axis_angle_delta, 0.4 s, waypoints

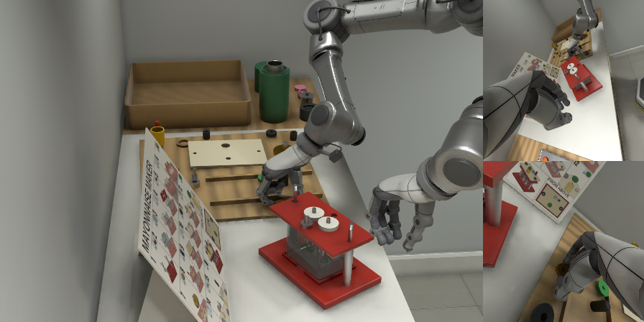R 535 -364 15, 1 -1 -100, 90 -43 1, 17, tips 16 27 122, 18 72 123, 7 47 80, -11 44 71. L 653 115 248, 0 0 -100, -6 100 0, 14, tips 16 -35 134, 25 -66 135, 6 -66 135, -11 -66 131. Base. Camera 1401 765 925, -49 -72 -49, -83 56 0

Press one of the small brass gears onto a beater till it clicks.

right position: 0.0 0.0 -0.1; rotation: -0.11 -0.99 0.05 0.2; gripper: 1.1; thumb: 0.1 0.5 0.0; index: 0.1 -0.4 0.1; middle: 0.0 -0.1 0.0; ring: 0.0 0.0 0.0
left position: 0.0 0.0 0.0; rotation: -0.19 0.81 0.55 0.4; gripper: 1.4; thumb: 0.0 0.0 0.0; index: 0.0 0.0 0.0; middle: 0.0 0.1 0.0; ring: 0.0 0.0 0.0
base: 0.0 0.0 0.1
